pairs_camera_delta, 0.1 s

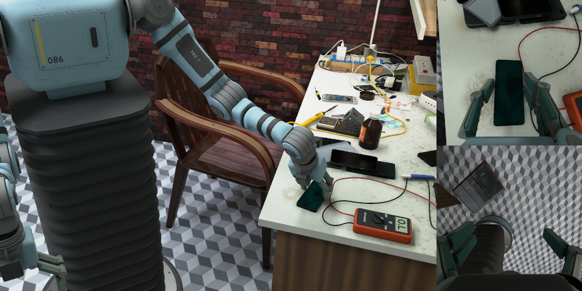R -355 283 800, -1 86 51, -89 23 -39, 120. L 269 116 1203, 34 53 77, 84 19 -50, 57. Camera 1476, 1 -86 -51

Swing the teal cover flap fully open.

L: position x=+0 y=+0 z=+0 rotation rx=+0.0 ry=+0.3 rz=-0.4 grip=-1
